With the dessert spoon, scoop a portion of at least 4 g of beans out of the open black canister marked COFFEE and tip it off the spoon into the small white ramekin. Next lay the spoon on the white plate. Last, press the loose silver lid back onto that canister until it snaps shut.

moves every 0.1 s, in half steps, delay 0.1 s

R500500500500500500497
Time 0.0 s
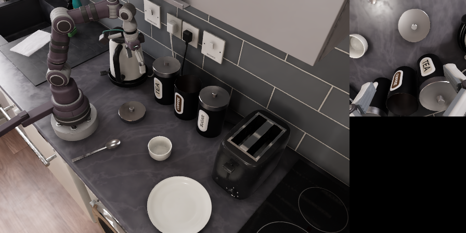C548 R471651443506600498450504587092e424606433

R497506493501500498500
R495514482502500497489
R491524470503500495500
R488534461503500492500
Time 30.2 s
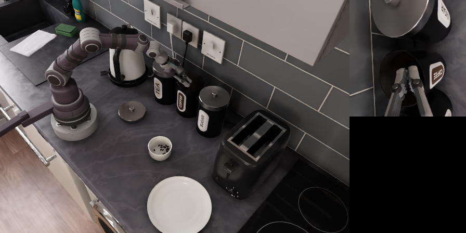C548 R514669443561579512455547424003e442617426

R477474473533500479500
R475476466537498477500
R473484461540498476500
R473492461540500476500
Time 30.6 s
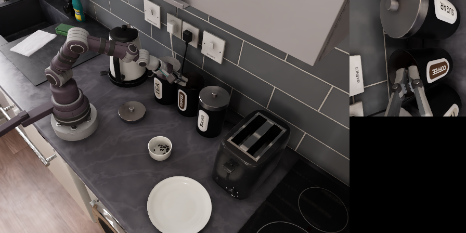C548 R511666440568569525460563433003e435613419

R477502463540500476500e481516442
R479510467540500476500
R482516469540500476500
R485520473539500478500
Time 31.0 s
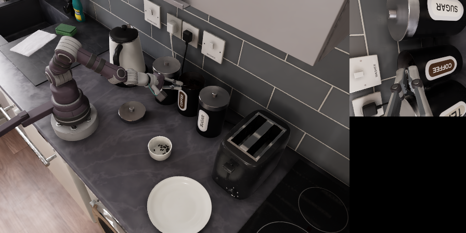C548 R506665433577548541473584453003e431615409

R487524477536500478500
R491526482532502481500
R493528486528502483500
R493528488526500483500
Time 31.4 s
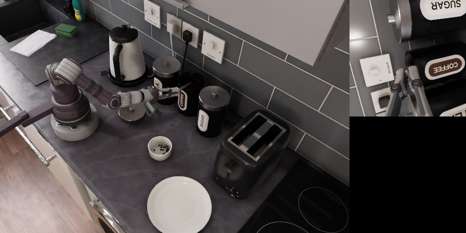C548 R503669428583527550484595474003e432625398

R494526491524500485500
R494526491524500485500
R494524491524500485500
R492522487523500487500
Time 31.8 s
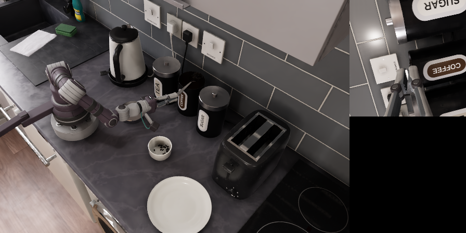C548 R502673427584513552493599488003e433637392

R490518486522500488500
R491514484519500489500
R491510482516500491500
R490506483509500494500
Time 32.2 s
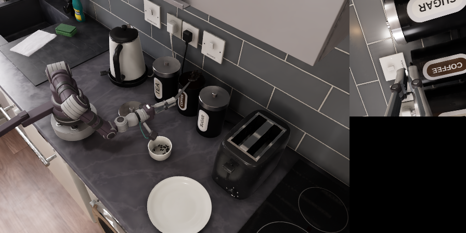C548 R501677424585497553502600503003e432648389

R493504488505500496500
hold
hold
hold
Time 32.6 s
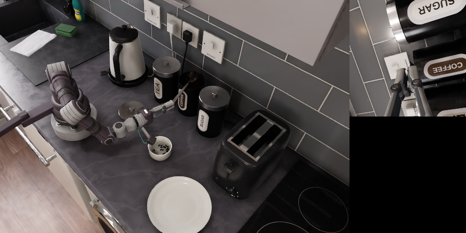C548 R499678422585492553505600508003e431652388

hold
hold
hold
hold
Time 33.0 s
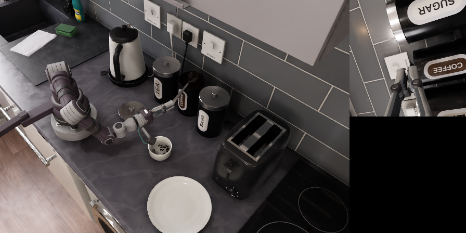C548 R500678422585492553505600508003e431652388

R500498500
R497496498
R492492494499502502500
R486486488
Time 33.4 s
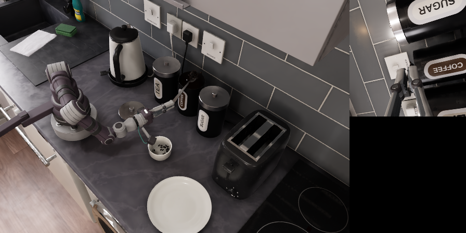C548 R499678422585492553505600508003e431651388

R479482481496504502500
R474486471496506502500
R469492460497506501500
R464496449499506502500
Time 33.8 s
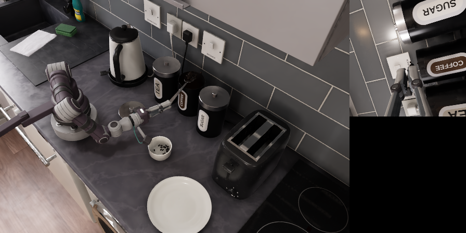C548 R496675419586494551503600506003e428647387

R460498442500506500500
R456500437499508502500
R454502436497508501500e449500490
R454506436497510501500e443504491
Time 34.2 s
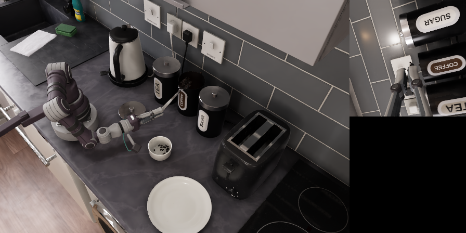C548 R489675409588495547503600505003e421645385

R454510436499510502500
R455514438499510502500
R454518440498510503500
R454522443495512504500e452516499
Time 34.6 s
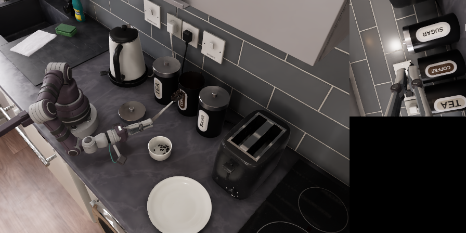C548 R482676399590496543502600503003e412646383

R455526446495512504500e453520502
R455528448495512504500
R455528448495512504500
R456530451496514507500
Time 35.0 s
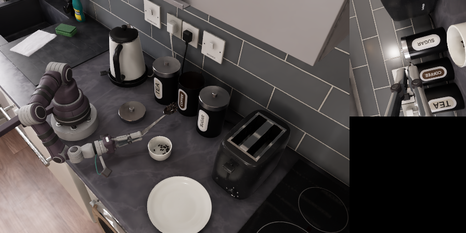C548 R473681388593500536500600500003e404649383

R456532454496514507500
R457532459494514508500
R458532465492516509500
R464530471492514509500
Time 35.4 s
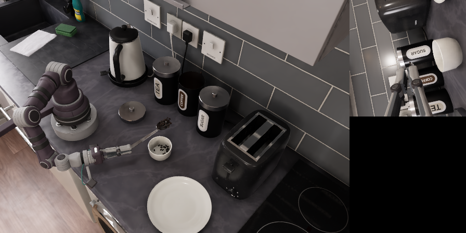C548 R465686379596505528496600497003e399653384

R470528477493514507500
R476524482496510507500
R480518487497510505500
R485514490497506505500
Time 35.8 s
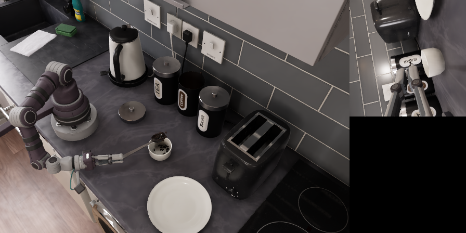C548 R459691375597510520491599493003e395654385

R490508493
R496504495499502502500
hold
hold
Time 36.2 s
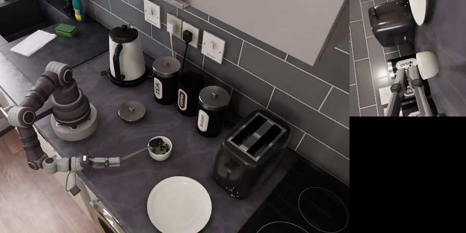C548 R457693373598513517488599492003e394654385

hold
hold
hold
R500498500496500502500
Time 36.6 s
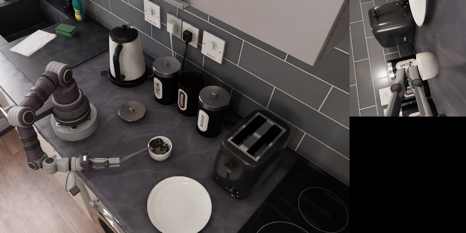C548 R457693373598513516488599492003e394654385

R501494503492500509500
R502486504486500517500
R506480506482500524500
R510470507478500529500
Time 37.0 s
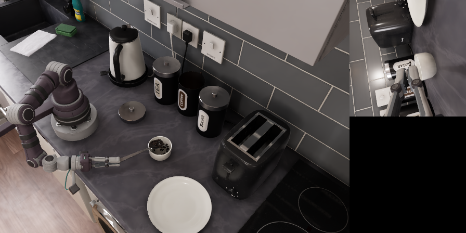C548 R457692373597518515483598488003e395649385

R512462511476500532500
R515454513475500534500
R519450515475500534500
R524450518475500534500
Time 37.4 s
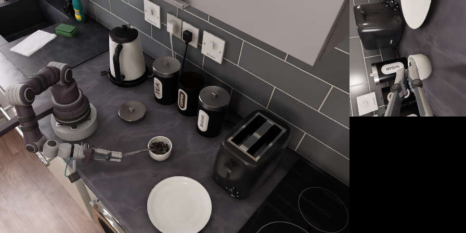C548 R459686375592539511465590474003e401632388

R525452519476498532500
R523462516481498525500
R517474511486500517500
R508486506492500509500
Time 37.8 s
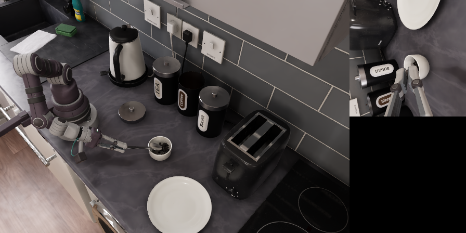C548 R463678378582557505449577462003e408616399

R503494502
hold
hold
R500486500
